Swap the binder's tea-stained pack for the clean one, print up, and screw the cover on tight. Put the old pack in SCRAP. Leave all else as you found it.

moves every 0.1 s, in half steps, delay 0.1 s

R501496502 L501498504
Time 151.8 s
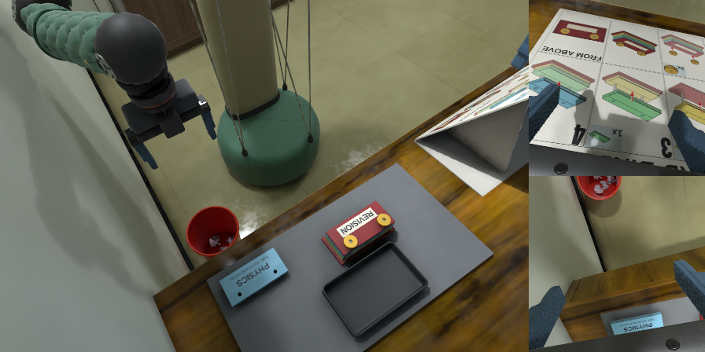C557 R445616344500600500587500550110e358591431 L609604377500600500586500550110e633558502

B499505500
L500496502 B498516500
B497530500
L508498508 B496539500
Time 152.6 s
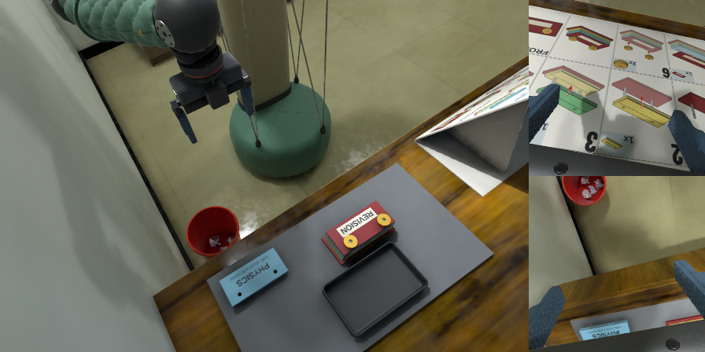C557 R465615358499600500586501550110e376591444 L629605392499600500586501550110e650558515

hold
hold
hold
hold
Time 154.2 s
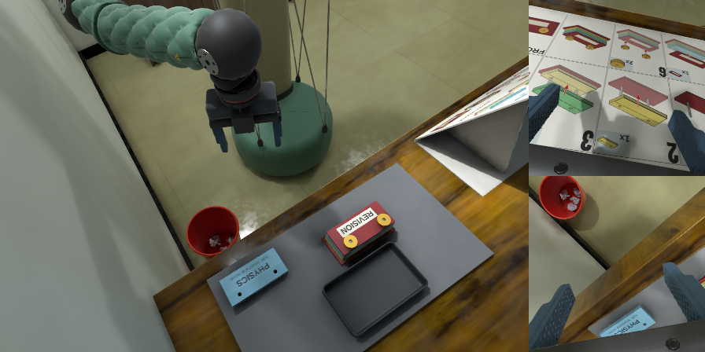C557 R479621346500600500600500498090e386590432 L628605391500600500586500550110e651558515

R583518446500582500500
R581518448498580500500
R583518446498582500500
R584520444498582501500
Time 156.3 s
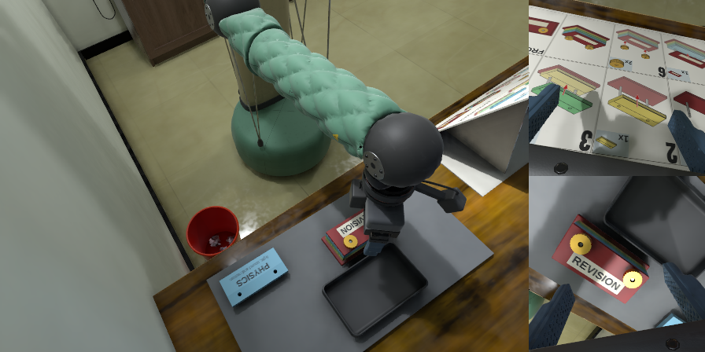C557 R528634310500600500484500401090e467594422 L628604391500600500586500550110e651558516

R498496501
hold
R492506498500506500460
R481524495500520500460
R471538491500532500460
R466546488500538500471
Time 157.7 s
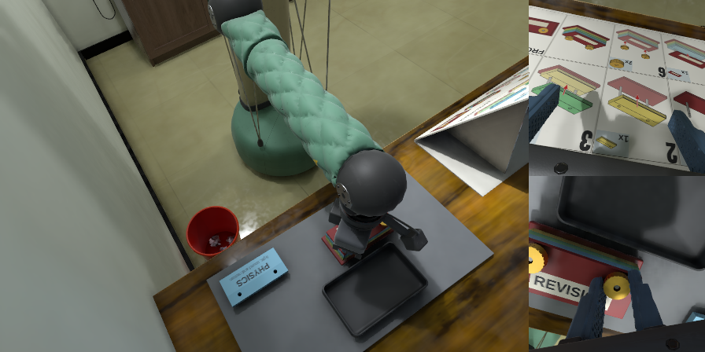C557 R521649308500600500457500410024e468595424 L628604391500600500586500550110e651558516

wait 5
R498496501
hold
hold
R498500501500496500500
R498504501500486500500
R498504501500448500500e479486470
R498504501500410500500
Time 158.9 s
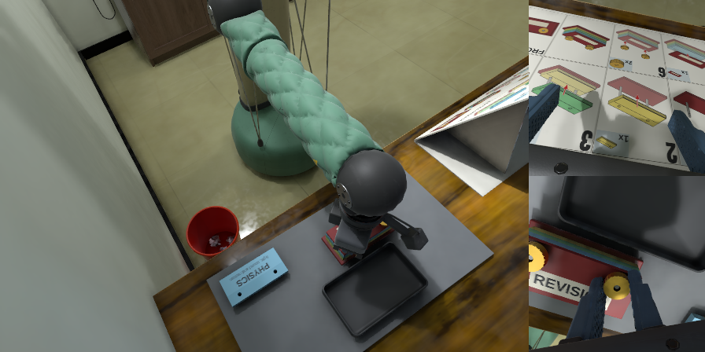C557 R521649308500600500464500407024e466595423 L628604391500600500586500550110e651558515

R498504501500390500500
R498504501500388500500
R498502501500386500500
R496502499500386500500e460472455
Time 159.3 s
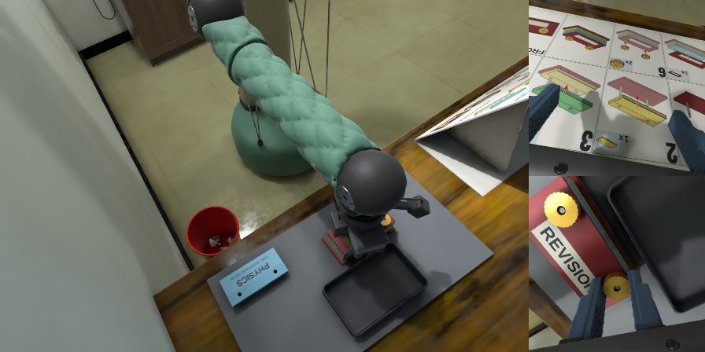C557 R521649308500600500541500409024e455593417 L628604391500600500586500550110e651558515

R496500499500386500500
R496500499500386500500
R498498501500388500500
R498498501500388500500
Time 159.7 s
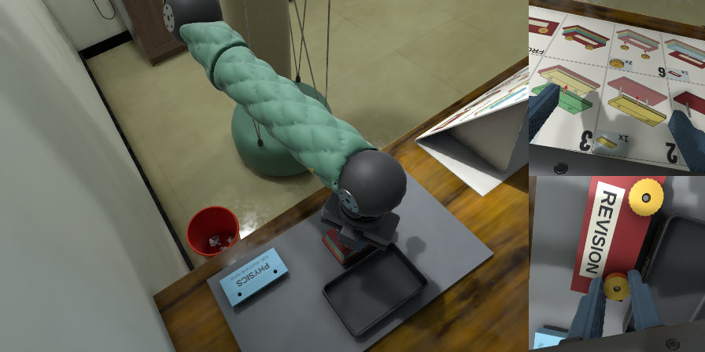C557 R521649308500600500591500459024e447589411 L628604391500600500586500550110e651558515

R498498500500386500500
R498496500500386500500
R498498501498388500500
R498498501498386500500
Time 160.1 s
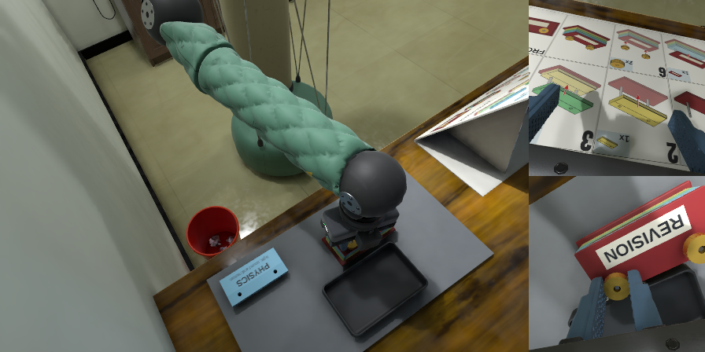C557 R521649307500600500587500549023e437583404 L628604391500600500586500550110e651558515

R498498501500388500504
R500498502500386500500e493460459
R500498502500386500500
R499498504500388500500
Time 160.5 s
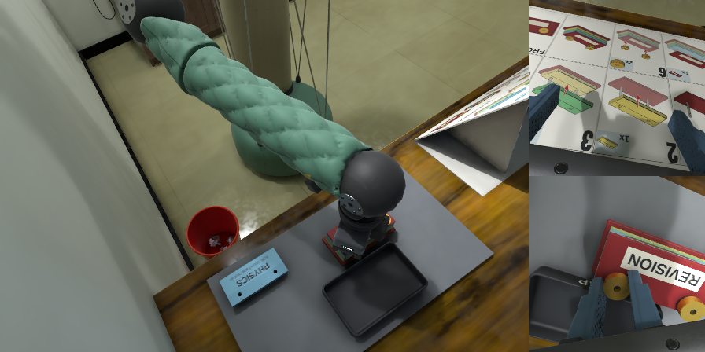C557 R521649307500600500533500594023e433578399 L628604391500600500586500550110e651558515

R499498504500388500500
R499498504500386500500
R499498504498386500500
R499498504498388500500
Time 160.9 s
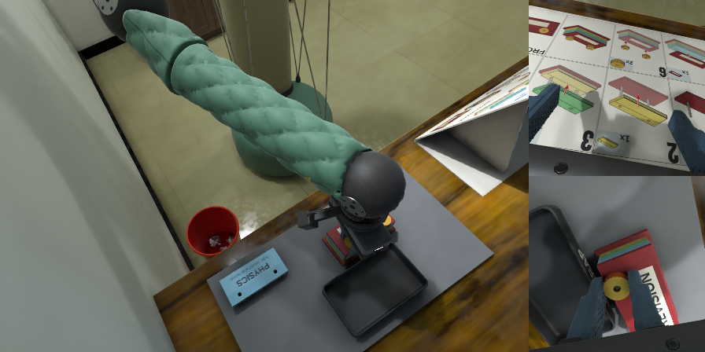C557 R521649307500600500453500588023e429571393 L628604391500600500586500550110e651558515

R499498504500388502500
R497498503500398502512
R497498503500434500500
R499496504500476500500
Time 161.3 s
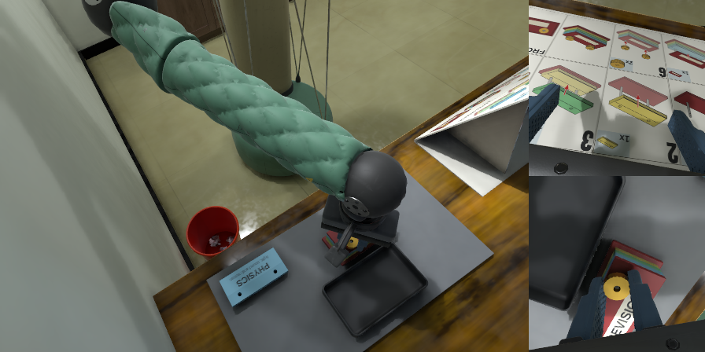C557 R521649307500600500404500527029e426566389 L628604391500600500586500550110e651558516

R501494502
R500496502500508500500
R500496502500548500500
R500496502500588500500
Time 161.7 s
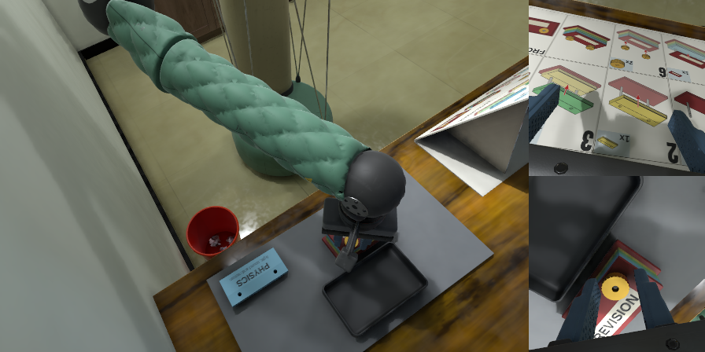C557 R521649307500600500402500519035e426565389 L628604391500600500586500550110e651558516

R500496502500610500500
R499498504500610500500
R499496504500612500500
R500496502500614502500
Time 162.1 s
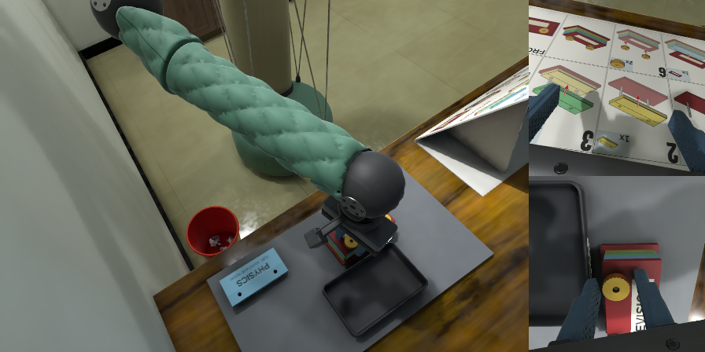C557 R521649307500600500448500585035e429572394 L628604391500600500586500550110e651558516

R500498502500612502500
R500498502500612500500
R499498504498612500500
R500496502500612502500
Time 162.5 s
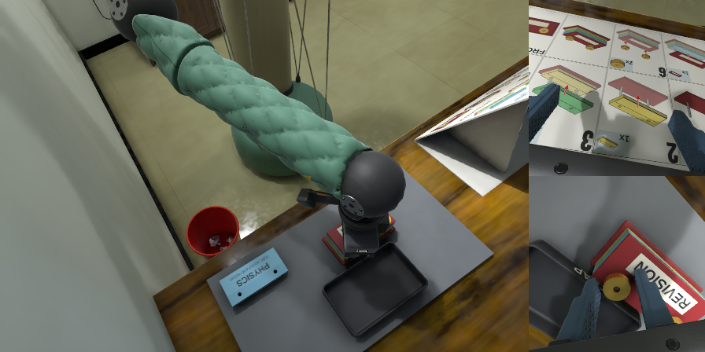C557 R521649308500600501517499598035e432577398 L628604391500600500586500550110e651558516

R501498502500612500500
R500496500500612500500
R499498504500610502500e545516517
R499496504500610502500
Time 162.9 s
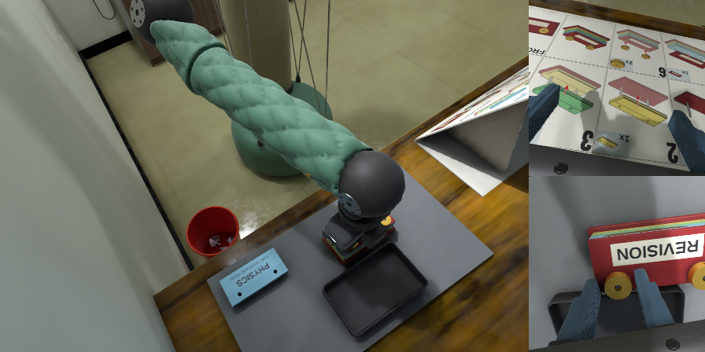C557 R521649307501600500585499553035e437583404 L628604391500600500586500550110e651558516

R498494501500612500500
R500496502500614500500
R500498502500612502500
R500498502498614501500
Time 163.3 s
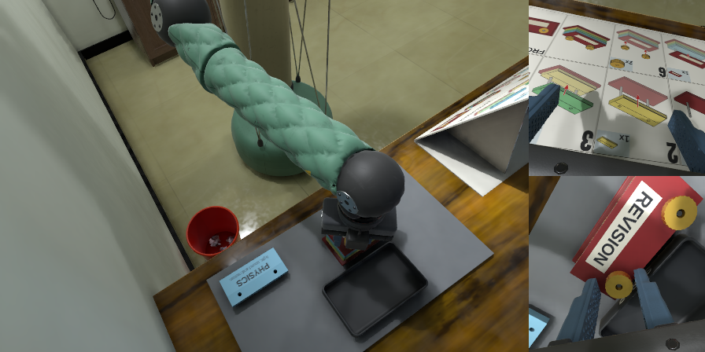C557 R521648308500600501597500474035e444588410 L628604391500600500586500550110e651558516

R500498502498610501500
R500496502500612500500
R500496502500612500500e560502515
R500496502500612502500
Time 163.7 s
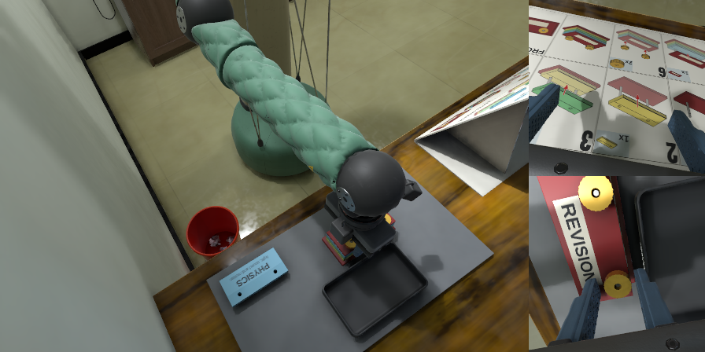C557 R521648308500600500545500411035e455593417 L628604391500600500586500550110e651558516

R500496500500614502500
R500496502498606500500
R500496502498566500500
hold
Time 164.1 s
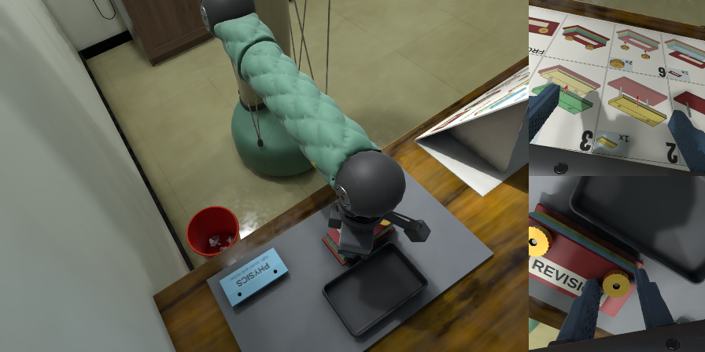C557 R521648308501600501467501406035e466595423 L628604391500600500586500550110e651558515

R498496500500502502500
R496498499500500502480
hold
hold
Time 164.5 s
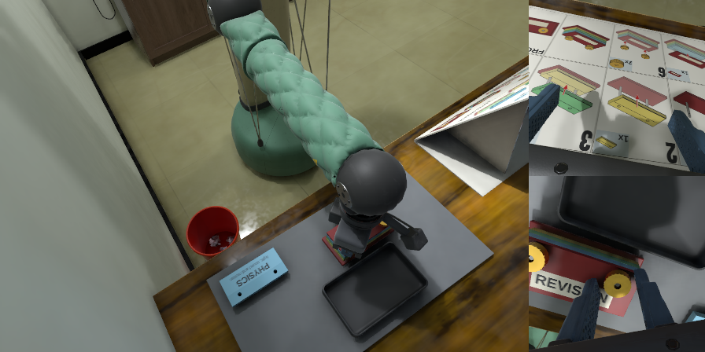C557 R521648308500600500457500410035e468595424 L628604391500600500586500550110e651558516

hold
R500496502500492500500
R500496502500454500500e482484471
R500498502500412498500
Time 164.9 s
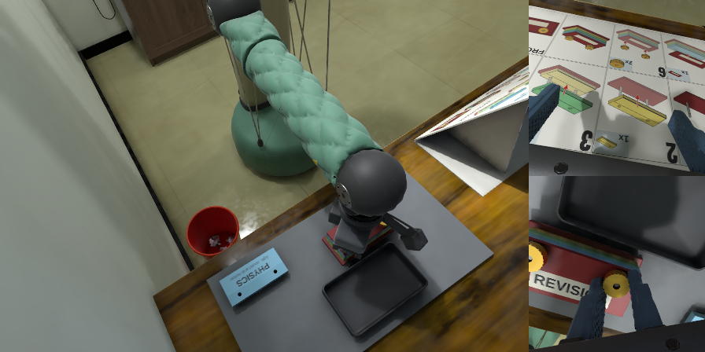C557 R521648308500600500458500409024e468595424 L628604391500600500586500550110e651558515

R496498501500392498500
R496498501500388500500
R496498501500388500500
R496498501500386500500e458472453
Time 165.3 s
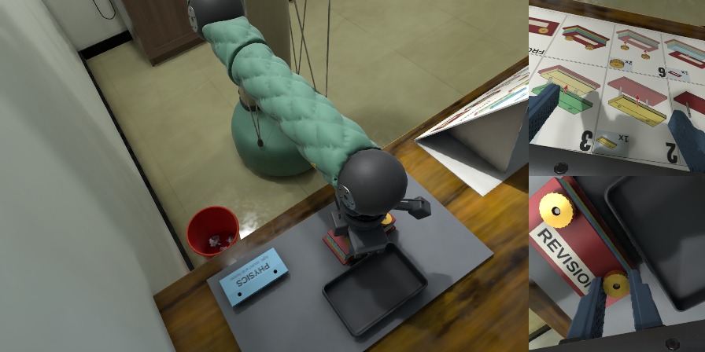C557 R521648308500600500528500404024e457593418 L628604391500600500586500550110e651558516

R496498501500388500500
R496498501500386500500
R496498501500386500500
R496498501500388500500
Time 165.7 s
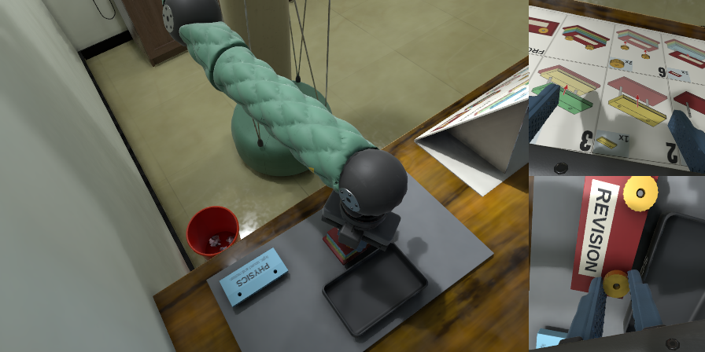C557 R521648308500600500590500457024e447589411 L628604391500600500586500550110e651558516

R496498501500384500500
R496498501500386500500
R496498501500386500500
R496498501500386500500
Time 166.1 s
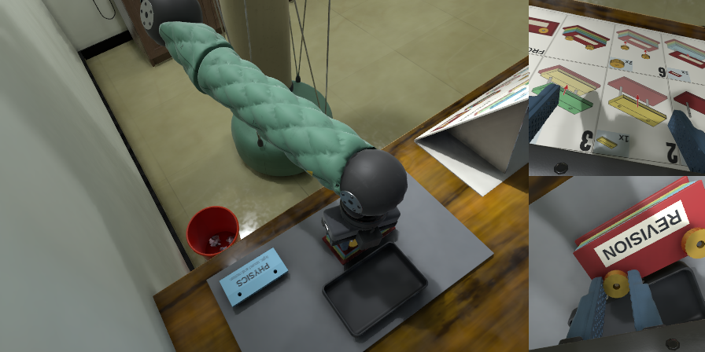C557 R521648308500600500593500537024e439584405 L628604391500600500586500550110e651558516

R494498501500388500500
R494498501500384500500
R494498501500384502500
R496498501500386502500
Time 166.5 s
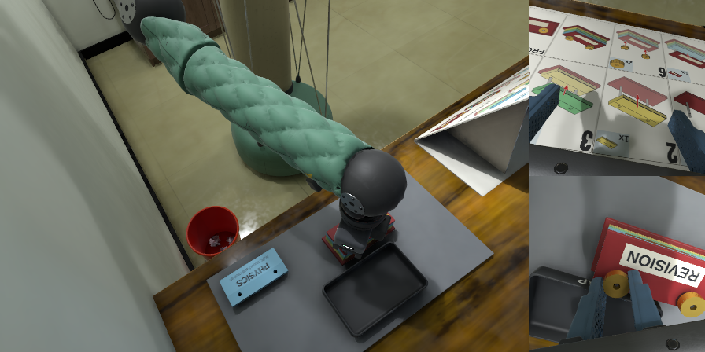C557 R521648308501600500535500594024e433578399 L628604391500600500586500550110e651558516

R496498501500386500500
R496498501500388500500
R496498501498386500500
R496498499498386500500
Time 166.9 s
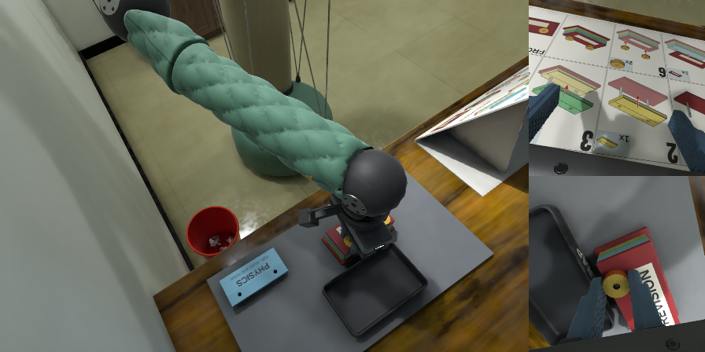C557 R521648308500600500445500583024e428571393 L628604391500600500586500550110e651558515

R496498499500388500500
R498498500500394500500
R498498500498434500500
R498498500498476500500
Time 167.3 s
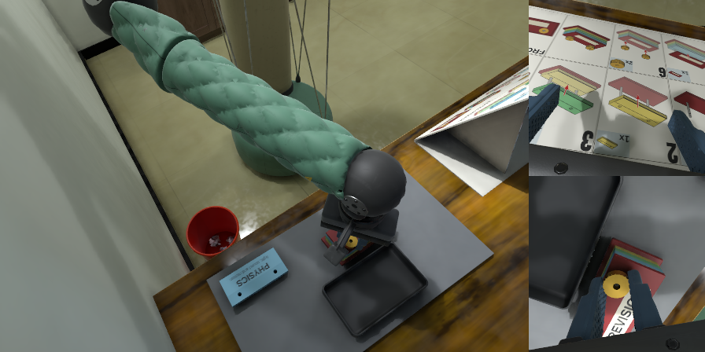C557 R521648308500600501402500521024e426566389 L628604391500600500586500550110e651558515

hold
hold
R500496502
hold
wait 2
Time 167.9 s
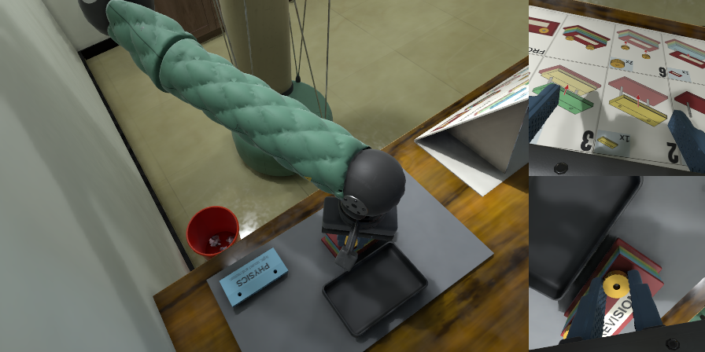C557 R521648308500600500402500517024e425566389 L628604391500600500586500550110e651558515

R499496504
hold
hold
hold
R500496502500500500511
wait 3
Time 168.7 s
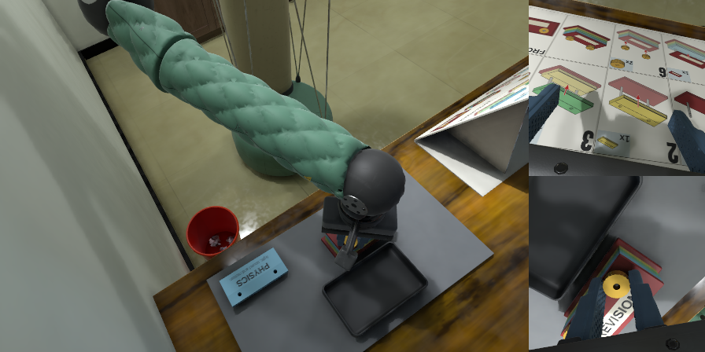C557 R521648308500600500402500517034e425566389 L628604391500600500586500550110e651558516

hold
R500496502500528500500
R500498502500572500500
R501500502500602500500
